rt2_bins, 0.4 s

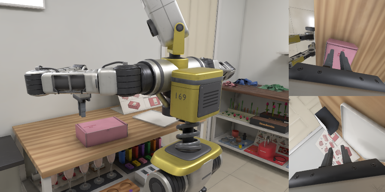R 386 -403 108, 84 -43 -33, -7 51 -86, 26. L 450 186 161, 0 0 -100, 99 -12 0, 20. Base. Camera -508 647 505, 72 -65 -24, -67 -74 1

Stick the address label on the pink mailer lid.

0 127 73 120 92 128 171 196 128 128 128 128 128 128 209 128 128 128
